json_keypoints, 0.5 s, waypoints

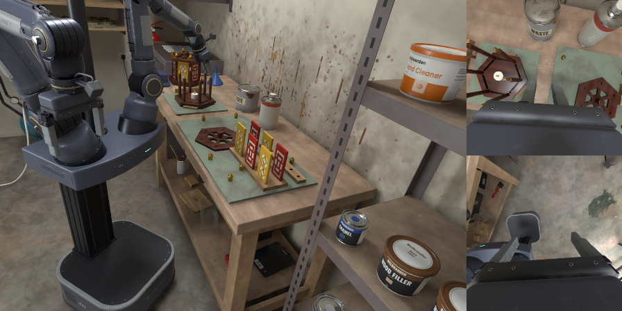R 330 -331 1187, 0 0 -100, 0 -100 0, 110. L 141 569 1121, 23 38 -90, 85 -53 -1, 31. Base. Camera 897 -729 1546, -35 79 -51, 89 45 10
{"right": {"points": [329.6, -330.7, 1307.1, 329.6, -265.7, 1187.1, 329.4, -395.7, 1187.1]}, "left": {"points": [113.2, 523.3, 1229.0, 162.4, 555.1, 1121.2, 119.6, 582.1, 1121.5]}, "base": [0.0, 0.0, 0.000]}

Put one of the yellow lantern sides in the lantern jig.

{"right": {"points": [329.7, -330.8, 1307.0, 329.8, -265.7, 1187.1, 329.6, -395.7, 1187.0]}, "left": {"points": [226.7, 447.2, 1218.7, 273.4, 440.0, 1105.5, 253.3, 486.3, 1105.5]}}
